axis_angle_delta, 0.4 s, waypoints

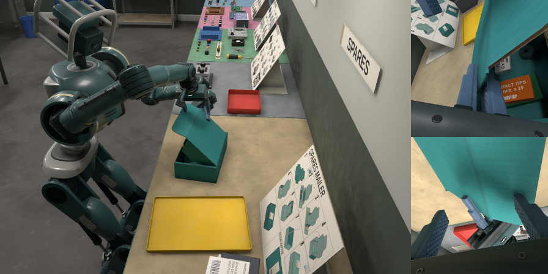R 434 70 226, 15 38 -91, -98 15 -10, 84. L 469 118 152, 19 -92 -34, -71 11 -70, 7. Base. Camera 576 -1247 944, -7 84 -54, 100 8 0

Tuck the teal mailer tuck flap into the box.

right position: -0.2 0.0 -4.5; rotation: -0.14 -0.99 0.03 11.8; gripper: 8.5
left position: 0.3 0.1 -0.1; rotation: -0.51 -0.32 0.80 0.8; gripper: 0.0
